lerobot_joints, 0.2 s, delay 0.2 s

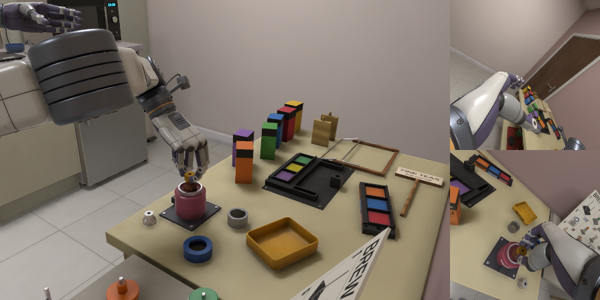R joints 118 51 -126 97 78 -100 130, 547 -404 102, 0 0 -100, 0 -100 0, 16, tips 16 29 124, 23 61 125, 6 60 125, -10 40 62, -21 39 56. L joints 57 16 -15 116 42 -75 91, 587 49 386, 28 -94 -17, -96 -27 -6, 96, tips 15 12 123, 21 -106 124, 4 -106 125, -13 -107 122, -28 -104 102. Torso joints 591. Camera 30 -847 471, 75 51 -42, 57 -82 2
{"right_j1.pos": 118.5, "right_j2.pos": 50.6, "right_j3.pos": -125.5, "right_j4.pos": 96.7, "right_j5.pos": 77.9, "right_j6.pos": -99.8, "right_j7.pos": 129.7, "right_grip.pos": 17, "right_thumb_x.pos": 15.5, "right_thumb_y.pos": 29.2, "right_thumb_z.pos": 124.1, "right_index_x.pos": 23.2, "right_index_y.pos": 61.3, "right_index_z.pos": 124.8, "right_middle_x.pos": 6.4, "right_middle_y.pos": 59.8, "right_middle_z.pos": 125.3, "right_ring_x.pos": -9.5, "right_ring_y.pos": 39.8, "right_ring_z.pos": 62.4, "right_little_x.pos": -20.7, "right_little_y.pos": 39.4, "right_little_z.pos": 56.1, "left_j1.pos": 56.7, "left_j2.pos": 16.4, "left_j3.pos": -15.2, "left_j4.pos": 115.9, "left_j5.pos": 42.4, "left_j6.pos": -75.0, "left_j7.pos": 91.5, "left_grip.pos": 100, "left_thumb_x.pos": 15.0, "left_thumb_y.pos": 12.0, "left_thumb_z.pos": 123.1, "left_index_x.pos": 21.1, "left_index_y.pos": -105.6, "left_index_z.pos": 124.2, "left_middle_x.pos": 4.0, "left_middle_y.pos": -106.2, "left_middle_z.pos": 125.3, "left_ring_x.pos": -12.6, "left_ring_y.pos": -106.9, "left_ring_z.pos": 121.5, "left_little_x.pos": -28.2, "left_little_y.pos": -104.4, "left_little_z.pos": 102.2, "t1.pos": 590.6}

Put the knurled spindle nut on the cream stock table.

{"right_j1.pos": 122.1, "right_j2.pos": 67.9, "right_j3.pos": -124.0, "right_j4.pos": 111.2, "right_j5.pos": 62.1, "right_j6.pos": -76.5, "right_j7.pos": 84.6, "right_grip.pos": 1, "right_thumb_x.pos": 16.5, "right_thumb_y.pos": 47.3, "right_thumb_z.pos": 119.1, "right_index_x.pos": 22.1, "right_index_y.pos": 53.6, "right_index_z.pos": 122.5, "right_middle_x.pos": 5.2, "right_middle_y.pos": 50.0, "right_middle_z.pos": 121.4, "right_ring_x.pos": -9.5, "right_ring_y.pos": 39.8, "right_ring_z.pos": 58.4, "right_little_x.pos": -20.7, "right_little_y.pos": 39.5, "right_little_z.pos": 53.2, "left_j1.pos": 56.8, "left_j2.pos": 16.4, "left_j3.pos": -15.1, "left_j4.pos": 115.9, "left_j5.pos": 42.4, "left_j6.pos": -75.1, "left_j7.pos": 91.5, "left_grip.pos": 100, "left_thumb_x.pos": 15.0, "left_thumb_y.pos": 12.0, "left_thumb_z.pos": 123.1, "left_index_x.pos": 21.1, "left_index_y.pos": -105.6, "left_index_z.pos": 124.2, "left_middle_x.pos": 4.0, "left_middle_y.pos": -106.2, "left_middle_z.pos": 125.3, "left_ring_x.pos": -12.6, "left_ring_y.pos": -106.9, "left_ring_z.pos": 121.5, "left_little_x.pos": -28.2, "left_little_y.pos": -104.4, "left_little_z.pos": 102.2, "t1.pos": 590.2}
